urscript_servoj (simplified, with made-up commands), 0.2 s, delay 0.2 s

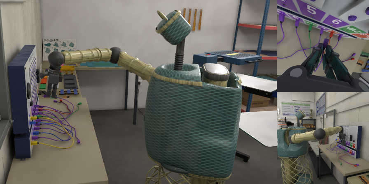R joints 105 37 86 102 -93 -93 39, 785 -117 167, 23 -13 -96, 40 -89 22, 12. Torso joints 543. Base. Camera 46 1353 694, 14 -95 -30, -99 -16 5
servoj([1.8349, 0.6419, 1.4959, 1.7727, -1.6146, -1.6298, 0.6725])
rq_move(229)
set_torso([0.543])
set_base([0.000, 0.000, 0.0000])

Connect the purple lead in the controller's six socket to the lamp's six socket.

servoj([1.8279, 0.6281, 1.4954, 1.7531, -1.6283, -1.6247, 0.6673])
rq_move(255)
set_base([0.000, 0.000, -0.0002])
